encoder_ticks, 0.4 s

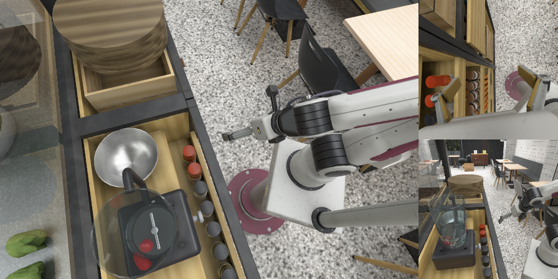R joints -18 -24 144 -30 42 -97, 316 -3 1051, 43 -21 -88, -68 -71 -16, 144. Camera 362 340 1691, 7 -39 -92, -95 -29 5
1848,1776,3691,1706,2525,944,144

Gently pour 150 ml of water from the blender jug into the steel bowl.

1717,1596,3681,1667,2611,868,144
